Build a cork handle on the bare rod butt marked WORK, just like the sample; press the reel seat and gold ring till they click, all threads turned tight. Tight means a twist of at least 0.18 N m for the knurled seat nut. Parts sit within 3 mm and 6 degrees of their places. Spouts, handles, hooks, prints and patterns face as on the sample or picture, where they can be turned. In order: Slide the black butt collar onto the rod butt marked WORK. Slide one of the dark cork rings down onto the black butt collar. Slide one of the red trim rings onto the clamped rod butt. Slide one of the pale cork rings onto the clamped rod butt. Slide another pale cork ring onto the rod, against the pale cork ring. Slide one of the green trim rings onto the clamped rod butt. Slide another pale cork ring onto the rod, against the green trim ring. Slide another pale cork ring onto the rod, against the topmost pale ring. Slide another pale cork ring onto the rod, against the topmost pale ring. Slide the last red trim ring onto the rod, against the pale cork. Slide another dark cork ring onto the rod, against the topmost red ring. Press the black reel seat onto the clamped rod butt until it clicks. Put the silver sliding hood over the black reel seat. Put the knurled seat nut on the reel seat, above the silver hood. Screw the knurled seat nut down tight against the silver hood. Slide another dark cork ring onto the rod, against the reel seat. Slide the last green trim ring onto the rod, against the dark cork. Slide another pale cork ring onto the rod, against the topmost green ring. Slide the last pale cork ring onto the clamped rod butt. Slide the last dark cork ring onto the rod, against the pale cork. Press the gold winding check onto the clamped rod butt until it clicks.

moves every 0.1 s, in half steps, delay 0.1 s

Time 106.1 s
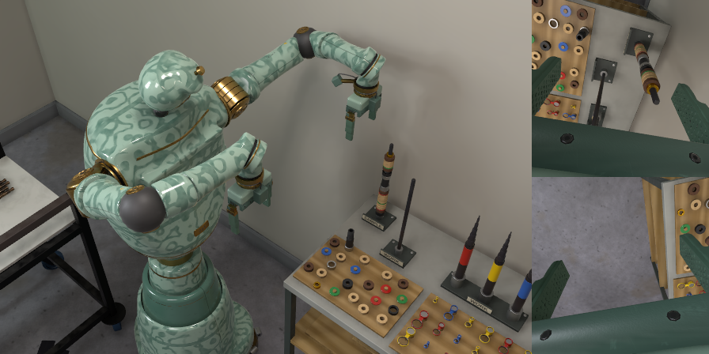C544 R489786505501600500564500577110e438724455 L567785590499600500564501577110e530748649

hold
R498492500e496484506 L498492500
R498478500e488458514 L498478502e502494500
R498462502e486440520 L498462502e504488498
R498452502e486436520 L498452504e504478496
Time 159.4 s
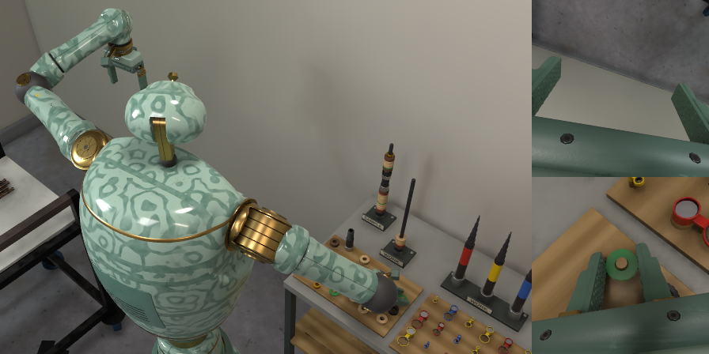C544 R601880511575564517522500402031e562793452 L397770623500600499417501555110e343740581

hold
R500496500
R500474500
R500448502
R502426512e522458484
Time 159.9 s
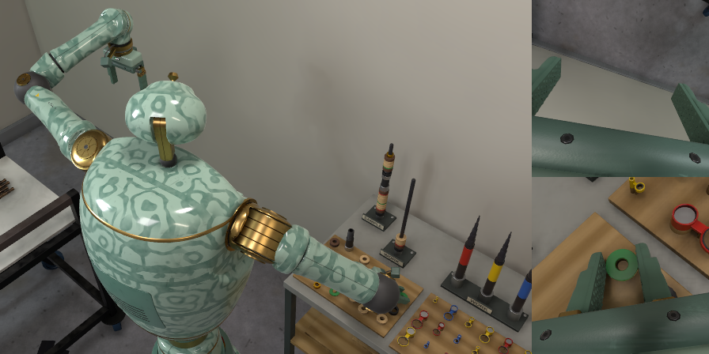C544 R601875511575564517522501402031e564790450 L397770623500600499417501555110e343740581

R502412522e524454490
R504406534
R505408540500502500500
R505408544
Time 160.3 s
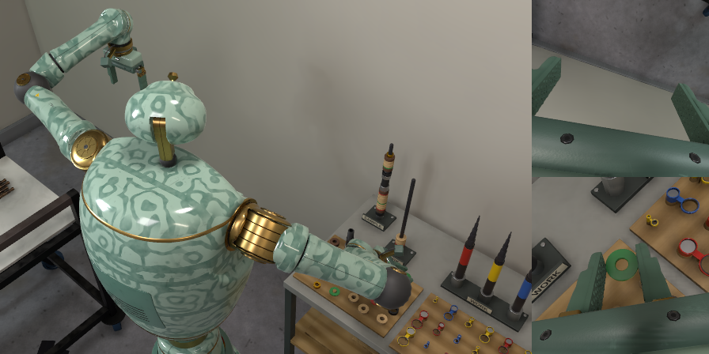C544 R601855517575564517522501402031e568781448 L397770623500600499417501555110e343740581

R505408546
R505408546
R505410544500500500500
R505408544
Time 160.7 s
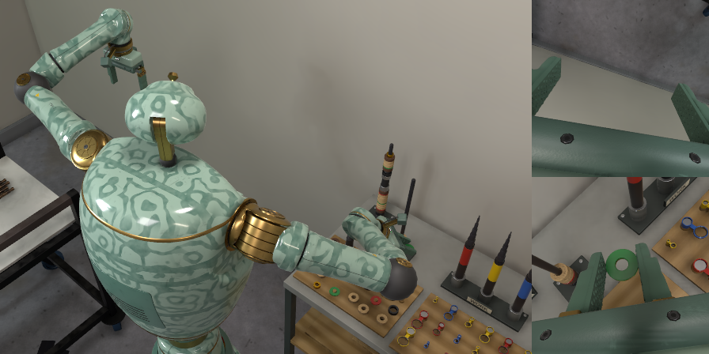C544 R602835527575564517522501402031e571776451 L397770623500600499417501555110e343740581

R505408546
R505410546
R503410546
R503408544e509472538
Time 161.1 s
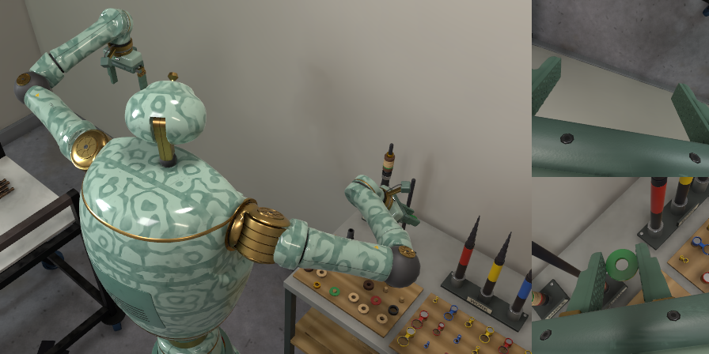C544 R603814537575564517522500402031e572772457 L397770623500600499417501555110e343740581

R505410544
R505418546
R503434548
R505462552
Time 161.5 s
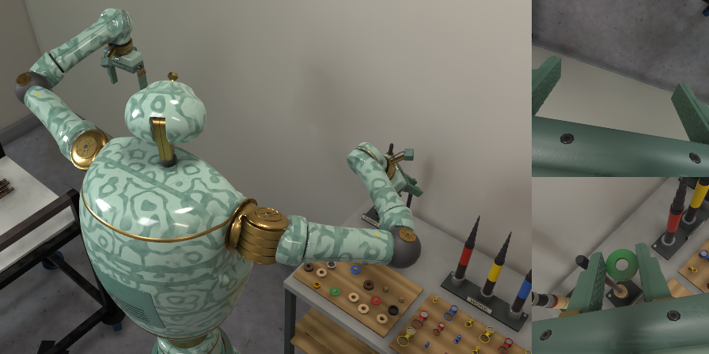C544 R604797547575564517522500402031e573767467 L397770623500600499417501555110e343740581

R505490552
R503510538
R500520518
R500516504
